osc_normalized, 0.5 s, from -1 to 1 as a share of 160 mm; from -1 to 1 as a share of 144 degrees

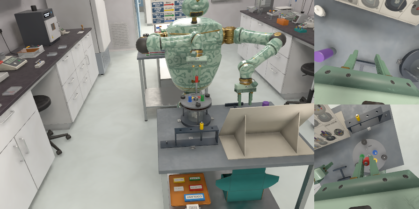R 465 -52 285, 30 -4 -95, -12 -99 0, 16. L 485 230 109, 20 1 -98, 0 -100 -1, 50. Base. Camera 1685 -284 821, -87 0 -49, 4 100 -7

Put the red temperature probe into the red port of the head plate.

[-0.211, 0.119, -0.186, 0.003, 0.000, -0.012, 1.00, 0.000, 0.000, 0.000, 0.000, 0.000, 0.000, 0.09, 0.000, 0.000, 0.000]
